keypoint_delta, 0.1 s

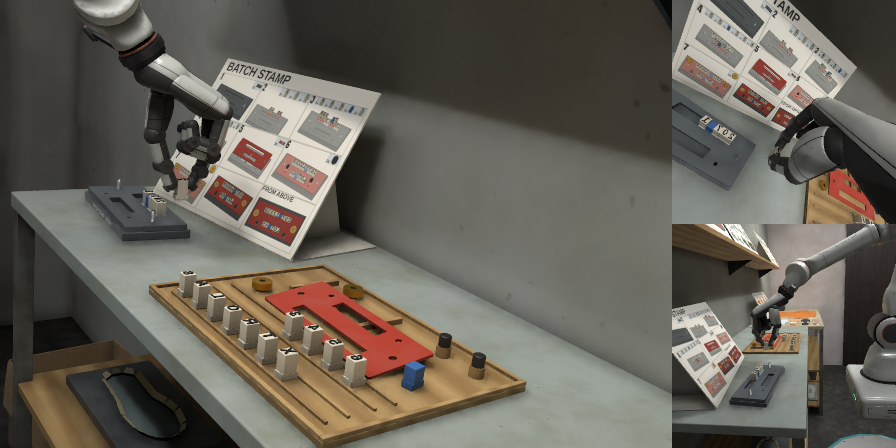R -197 279 1134, 1 100 -1, 85 0 53, 0, tips 30 48 176, 29 82 177, 7 58 91, -14 54 83, -30 53 77. Base. Camera 388, 3 27 96, 99 -12 0

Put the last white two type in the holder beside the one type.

R465501557502501507494501502t501505499i500495498m500500500r500500500l501500501 B500500500
